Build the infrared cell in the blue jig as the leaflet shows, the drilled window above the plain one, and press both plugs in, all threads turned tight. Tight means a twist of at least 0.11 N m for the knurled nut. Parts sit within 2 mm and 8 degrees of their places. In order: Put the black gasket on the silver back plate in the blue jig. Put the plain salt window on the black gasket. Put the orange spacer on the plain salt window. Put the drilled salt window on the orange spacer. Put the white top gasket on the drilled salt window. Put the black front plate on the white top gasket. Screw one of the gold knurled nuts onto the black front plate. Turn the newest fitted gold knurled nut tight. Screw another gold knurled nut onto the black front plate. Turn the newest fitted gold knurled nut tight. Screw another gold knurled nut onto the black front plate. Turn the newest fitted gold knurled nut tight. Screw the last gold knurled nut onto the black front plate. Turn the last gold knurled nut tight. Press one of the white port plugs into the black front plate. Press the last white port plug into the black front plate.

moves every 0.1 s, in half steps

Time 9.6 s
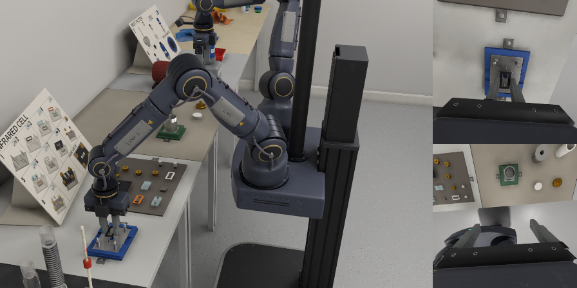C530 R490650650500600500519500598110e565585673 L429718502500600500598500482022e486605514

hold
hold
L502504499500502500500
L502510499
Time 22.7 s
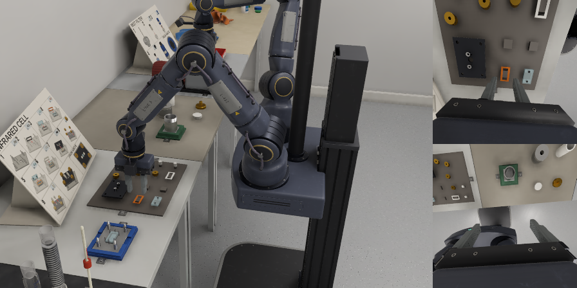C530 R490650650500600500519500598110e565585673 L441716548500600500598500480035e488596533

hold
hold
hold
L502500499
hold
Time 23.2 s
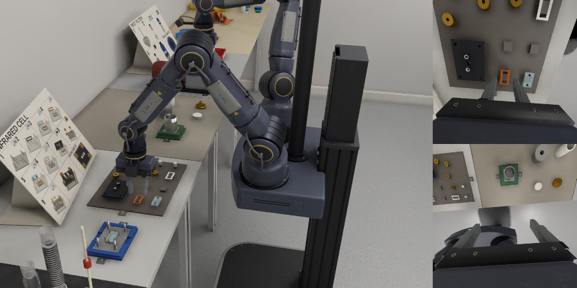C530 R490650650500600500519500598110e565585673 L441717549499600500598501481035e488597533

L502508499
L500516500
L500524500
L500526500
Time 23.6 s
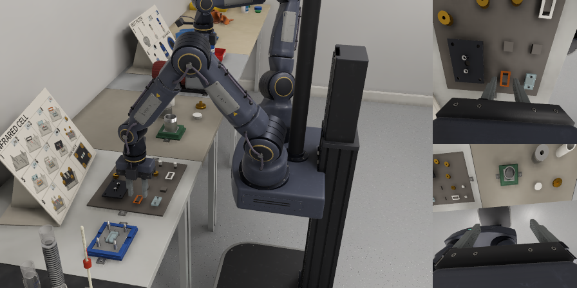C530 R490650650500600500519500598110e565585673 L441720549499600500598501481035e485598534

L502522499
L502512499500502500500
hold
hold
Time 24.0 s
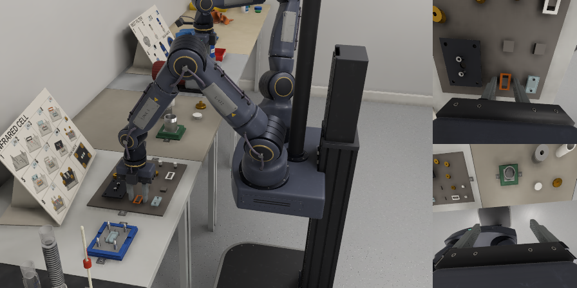C530 R490650650500600500519500598110e565585673 L441724549500600500598500480035e483600535

hold
L500500500500500500484
hold
hold
L503498501
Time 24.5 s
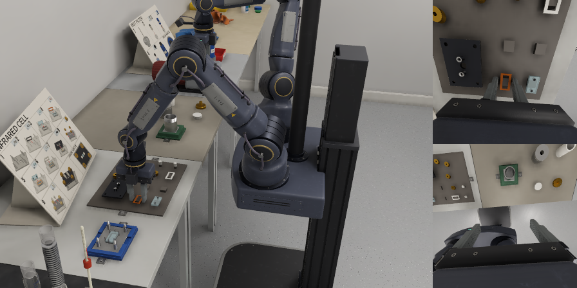C530 R490650650500600500519500598110e565585673 L441724549500600500598500480022e483600535

hold
hold
L502498499500500500497
L502498499500500500497
L502498499500500500497
L502498499500500500497
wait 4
L503484501
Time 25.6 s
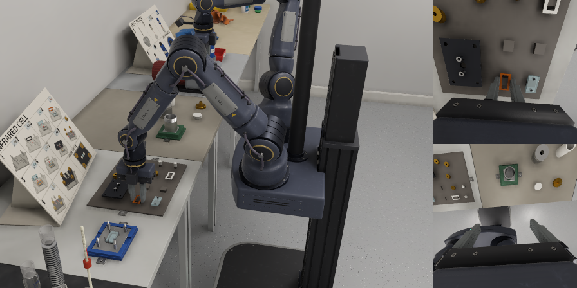C530 R490650650500600500519500598110e565585673 L441724549500600500598500480022e483600535

L501468497
L494450475
L489444448
L482458417
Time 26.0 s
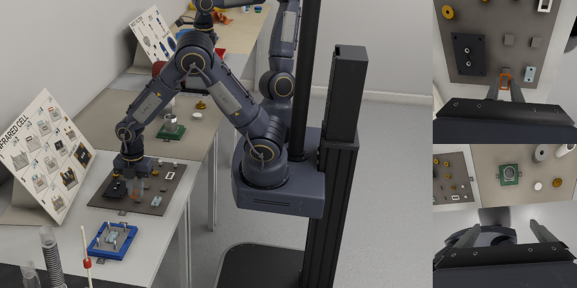C530 R490650650500600500519500598110e565585673 L440715544500600500598500480022e489596531

L476478397
L473492387e501514448
L472494386
L473496387
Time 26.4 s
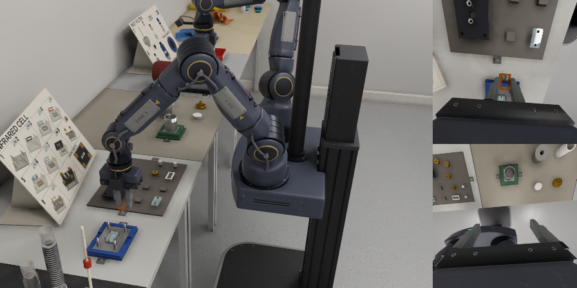C530 R490650650500600500519500598110e565585673 L434712522500600500598500480022e490598521

L477500394
L481512416
L487526440
L492530468
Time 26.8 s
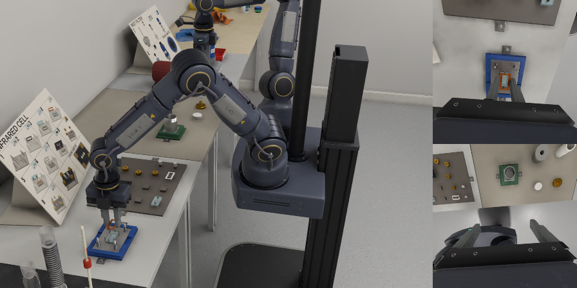C530 R490650650500600500519500598110e565585673 L430715504500600501598500480022e487603514

L498524489
hold
L504502502
hold
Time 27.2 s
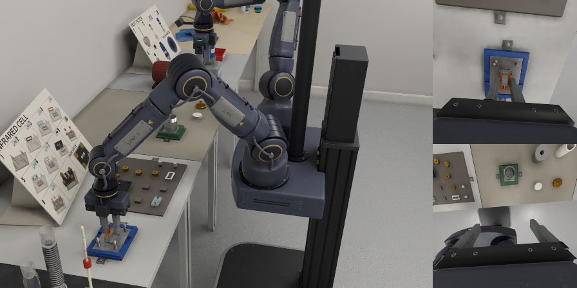C530 R490650650500600500519500598110e565585673 L430718503500600500598500480022e486605514

hold
L501506502
L501514502
L503516501
L502512499
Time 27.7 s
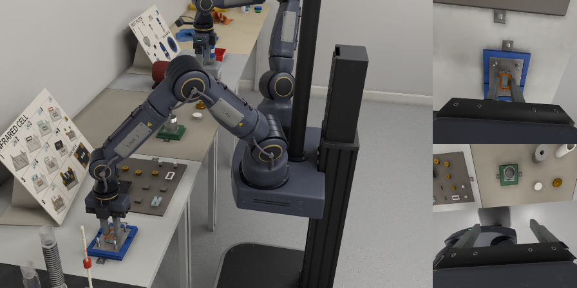C530 R490650650500600500519500598110e565585673 L429720503500600500598500480022e484606514

L503508501
hold
hold
hold
L500498500500498500510
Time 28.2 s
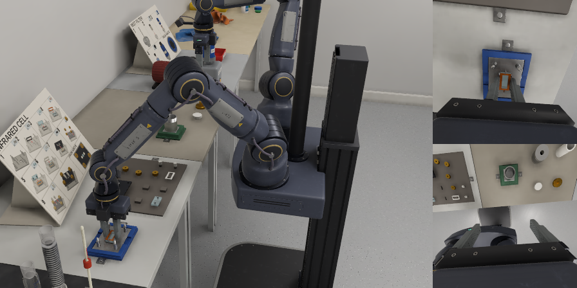C530 R490650650500600500519500598110e565585673 L430721503500600500598500480022e484607513

L500498500500498500506
hold
L503498501
hold
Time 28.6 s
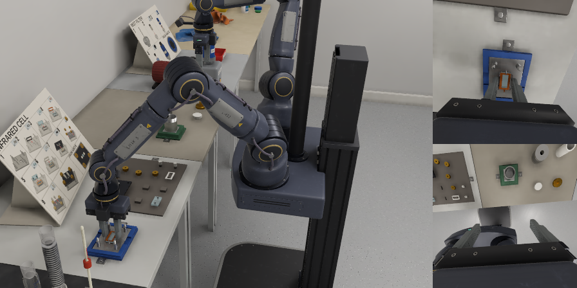C530 R490650650500600500519500598110e565585673 L429721503500600500598500481028e484607513

hold
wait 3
L503484501
L505468504500500500507
L517452524
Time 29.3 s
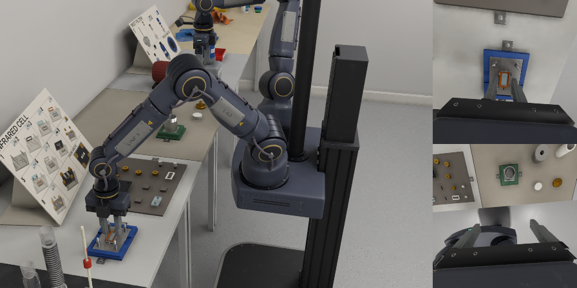C530 R490650650500600500519500598110e565585673 L430717503500600500598500481028e485605514

L530448549
L546464575
L557486592
L563500598
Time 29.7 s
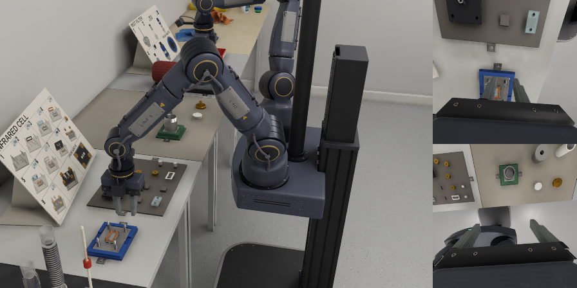C530 R490650650500600500519500598110e565585673 L439712519500600500598500481035e493597519

L563502598
L564502599
L558504594e516484526
L552510581
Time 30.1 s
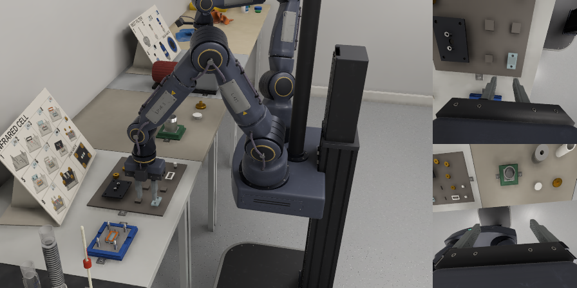C530 R490650650500600500519500598110e565585672 L452713539500600500598500481035e497592526

L540514560
L526518538
L512518519
L505512504
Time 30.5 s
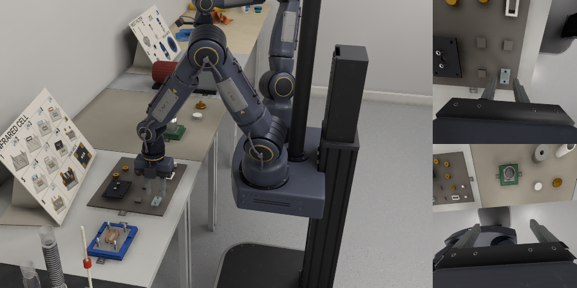C530 R490650650500600500519500598110e565585672 L456717546500600500598500481035e496592530

hold
hold
hold
L500508500
L500516500
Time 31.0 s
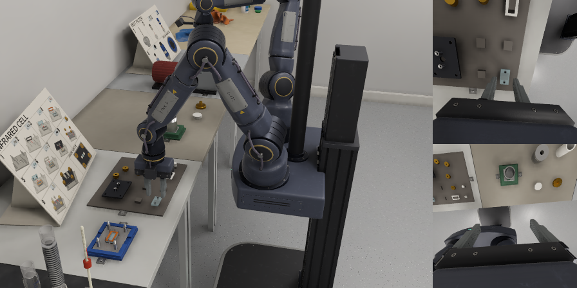C530 R490650650500600500519500598110e565585673 L456717546500600500598500481035e495593530

L503524501
L503524501
L502520499
L500512500
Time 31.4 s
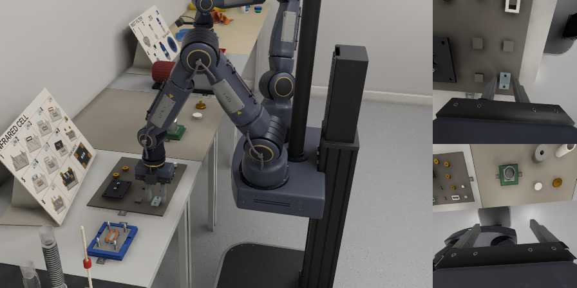C530 R490650650500600500519500598110e565585673 L456722546500600500598500481035e491595531

hold
L503500501
L502500499500502500484
hold
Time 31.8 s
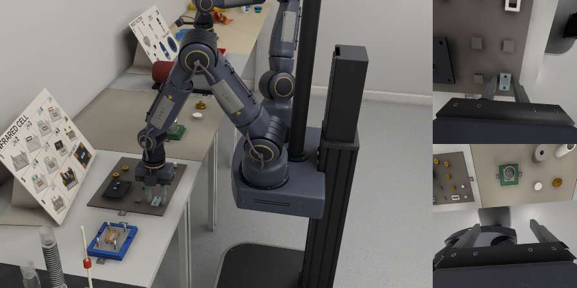C530 R490650650500600500519500598110e565585673 L456723546500600500598500480035e490595532

hold
L503498501
hold
hold
L502498499501500502497
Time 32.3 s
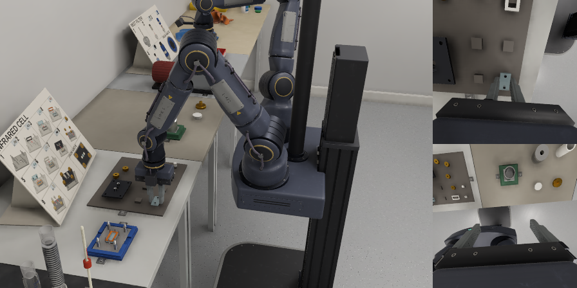C530 R490650650500600500519500598110e565585673 L456723546500600500598500480022e490595532

L502498499501500502497
L502500499500500500497
L500500500500500500497
hold
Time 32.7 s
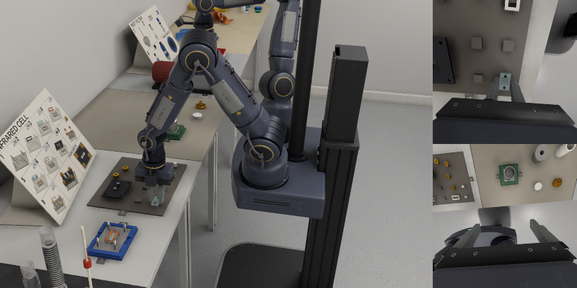C530 R490650650500600500519500598110e565585673 L456723546500600500598500480022e490595531

hold
L503498501
hold
L503498501498500501497
L502498499500500500497
L500500500500500500497
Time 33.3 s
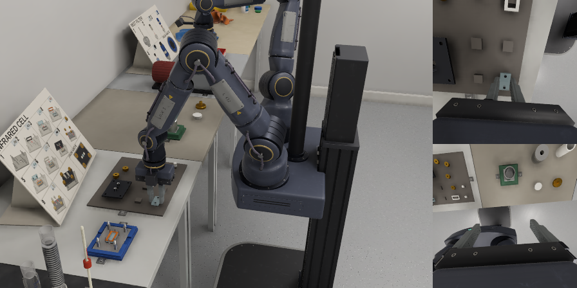C530 R490650650500600500519500598110e565585673 L456723546500600500598500480022e491595532

L500500500500500500497
L503492501500500500497
L502480499
L496464490
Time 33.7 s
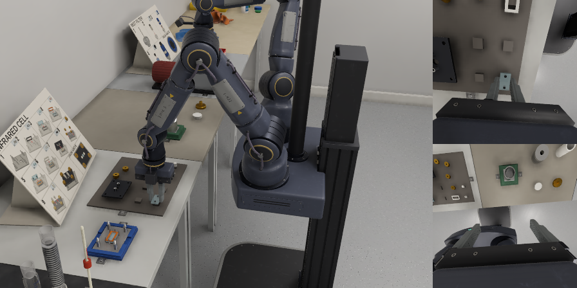C530 R490650650500600500519500598110e565585673 L456721546500600500598500480022e492594531

L488446477
L475448456
L461466433
L451486417500500500497
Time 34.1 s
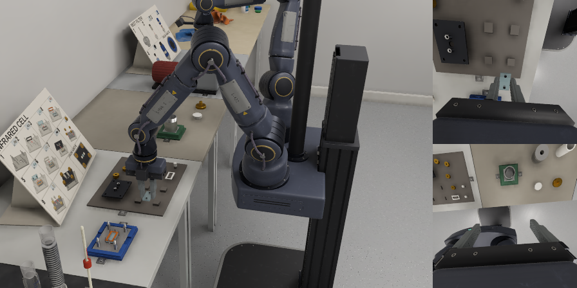C530 R490650650500600500519500598110e565585673 L449712535500600501598500480022e498592526

L446492409500500500497
L446496409498500501497
L447496410498500501497
L448498412500500500497
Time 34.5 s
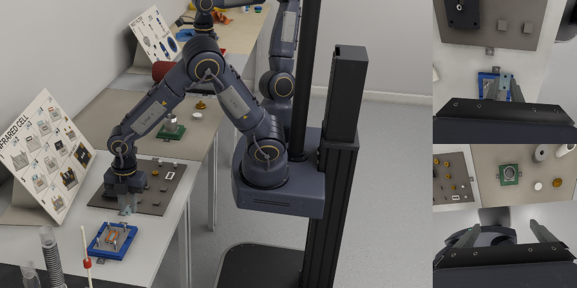C530 R490650650500600500519500598110e565585673 L438711517500600500598500480022e494596520

L451500417500500500497
L459508429498500501497
L470520448
L483526468
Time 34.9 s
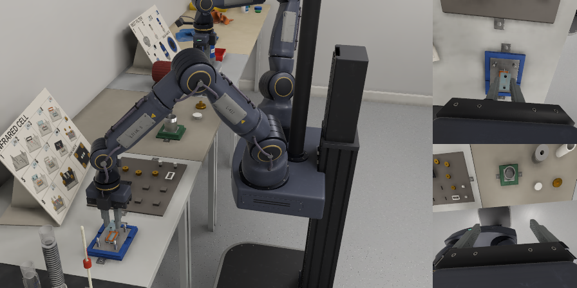C530 R490650650500600500519500598110e565585673 L430714503500600500598500480022e488602515

L494524487
L499514498
hold
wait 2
L503502501
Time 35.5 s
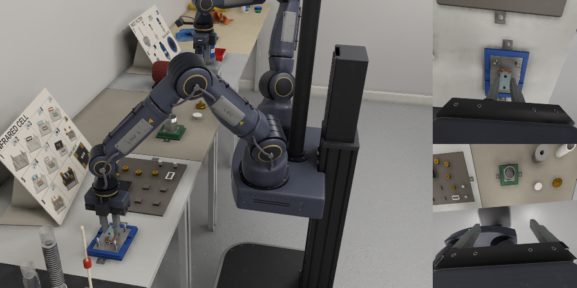C530 R490650650500600500519500598110e565585673 L429717503500600500598500480022e486605514

L501508502e496506490
L501512502e495508491
L503514501
L503512501
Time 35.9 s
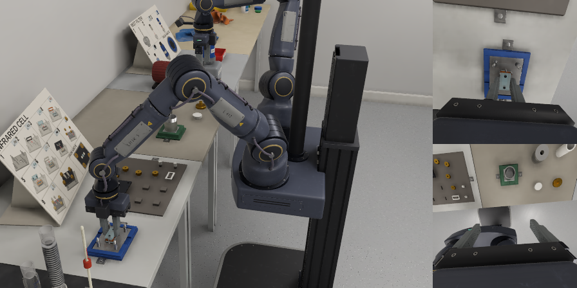C530 R490650650500600500519500598110e565585673 L429720503500600500598500480022e485606513

R503498501 L503508501
hold
hold
hold
L500498500500498500510
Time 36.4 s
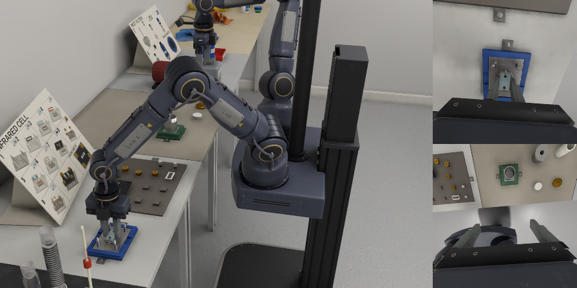C530 R490650650500600500519500598110e565585673 L430721503500600500598500480022e484607513

L500498500500498500506
hold
hold
hold
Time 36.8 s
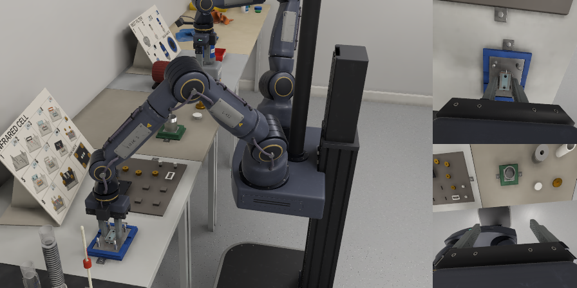C530 R490650650500600500519500598110e565585673 L429721503500600500598500481030e484607513

hold
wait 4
L503484501
L506468506500500500507
L513452529
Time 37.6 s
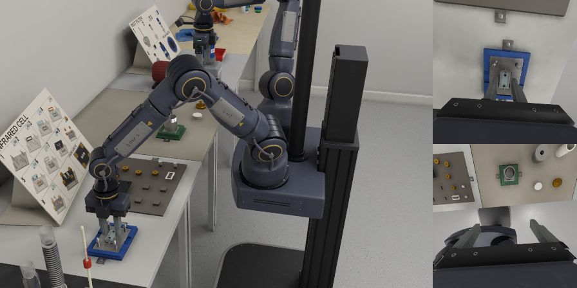C530 R490650650500600500519500598110e565585673 L430718503500600500598500481028e486605514

L525452555
L537466583
L545488599
L546500608
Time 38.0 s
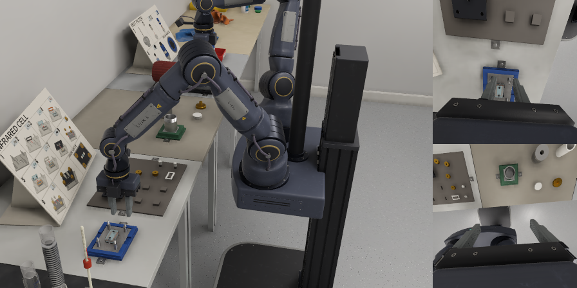C530 R490650650500600500519500598110e565585673 L436712518500600500598500481035e492597520

L546502608
L546500605
L548502609
L547502607
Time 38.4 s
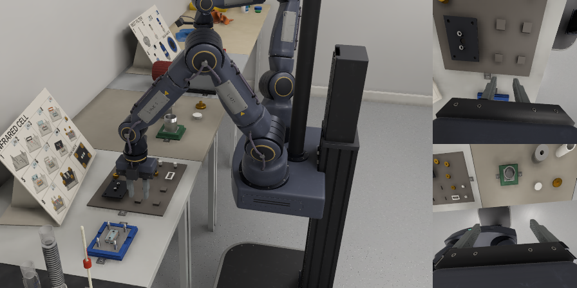C530 R490650650500600500519500598110e565585673 L445712540500600500598500481035e494593528

L548502609502502499500
L547502607e502492541
L547502607
L546502605
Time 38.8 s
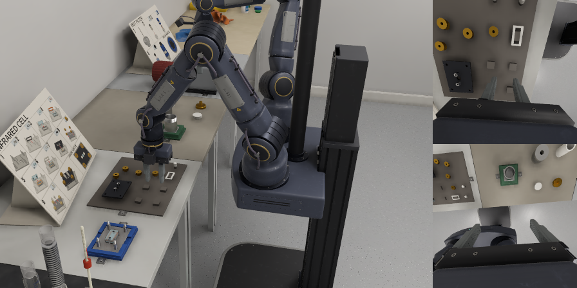C530 R490650650500600500519500598110e565585673 L455713562500600500598500480035e495591538

L543502600
L537508587
L529514567
L519518542
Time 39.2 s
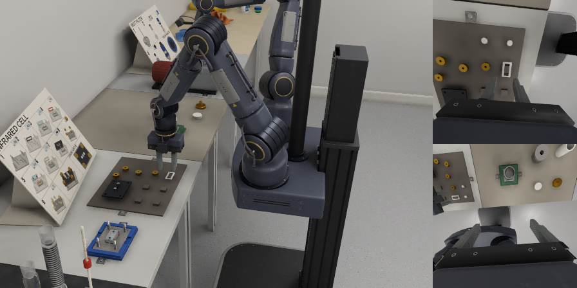C530 R490650650500600500519500598110e565585673 L462715580500600500598500480035e494592550

L509518518
L504512502
hold
hold
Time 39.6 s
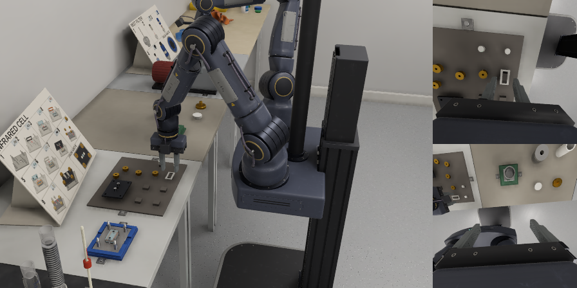C530 R490650650500600500519500598110e565585673 L463717583500600500598500480035e493593552

hold
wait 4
L501500497
hold
hold
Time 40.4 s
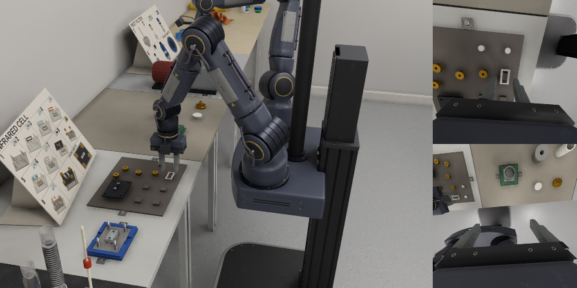C530 R490650650500600500519500598110e565585673 L463717582500600500598500480035e493593552

hold
L503506501
L501514502
L500524500
L499526498
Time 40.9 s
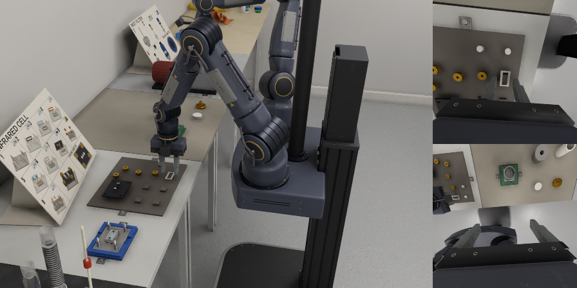C530 R490650650500600500519500598110e565585673 L463720583500600500598500480035e491594554

L502520499
L502512499
hold
hold
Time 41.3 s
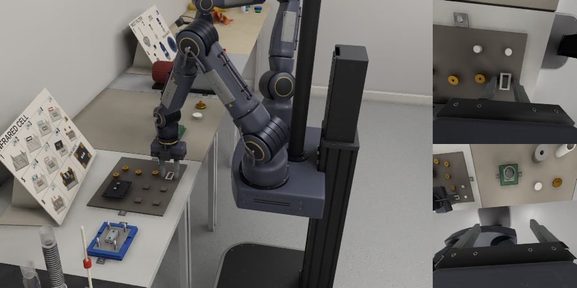C530 R490650650500600500519500598110e565585673 L463723582500600500598500480035e489596556

hold
L502498499501500502484
hold
hold
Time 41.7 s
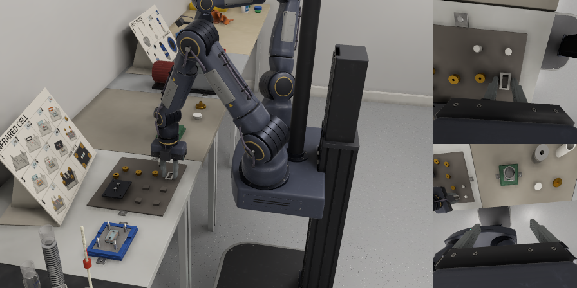C530 R490650650500600500519500598110e565585673 L463723582500600501598501480022e489596556

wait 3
L502500499500500500497
L502500499500500500497
L502500499500500500497
L502500499500500500497
L502500499500500500497
L502500499500500500497
L502500499500500500497
L502500499500500500497
L502500499500500500497
L502500499500500500497
L502498499500500500497
L502486499
L501472497500500500497
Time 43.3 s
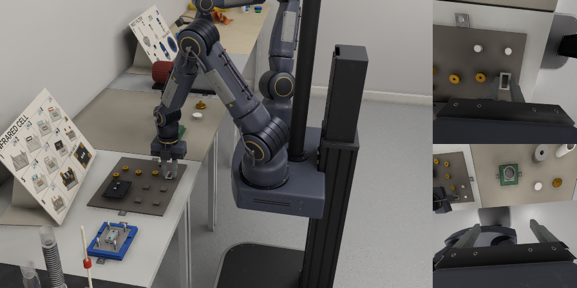C530 R490650650500600500519500598110e565585673 L463722582500600501598500480022e490595555

L494454483500500500497
L485444460500500500497e529476440
L472456432500500500497e521484431
L464478412500500500497e508496436
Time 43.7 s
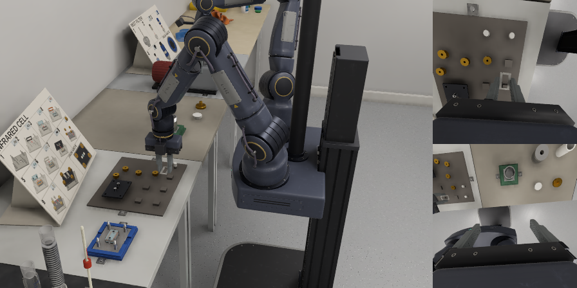C530 R490650650500600500519500598110e565585673 L459713573500600501598500480022e495591545

L460492400500500500497e502502442
L460496398e500506446
L461498399498500501500e497508450
L459498399498500501497
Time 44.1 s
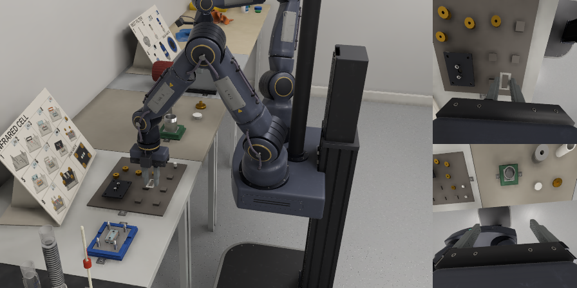C530 R490650650500600500519500598110e565585673 L450712552500600501598500480022e495592533

L460498400498500501497
L459496399500500500497
L461496402500500500497
L459496399498500501497
